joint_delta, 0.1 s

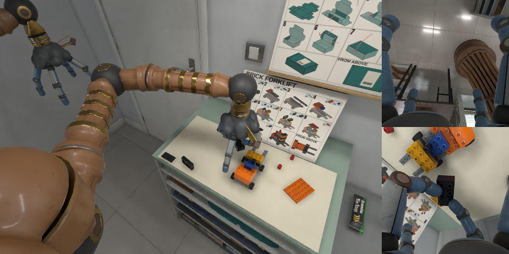R joints 5 91 90 120 98 88 10, 357 -716 151, 12 -11 -99, 71 70 1, 25, tips 0 -22 163, 131 0 168, 0 23 163, -132 0 168. L joints 3 104 -85 64 -80 101 -28, 745 -119 335, 0 0 -100, 0 -100 0, 195, tips 0 110 179, 110 0 179, 0 -110 179, -110 0 179. Torso joints 309. Base. Camera -73 -448 748, 69 -14 -71, -29 -95 -9

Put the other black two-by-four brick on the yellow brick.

R550501504491499527311485t500502499i500500500m500496498r500500500 L500500500499500500499500 B500500500
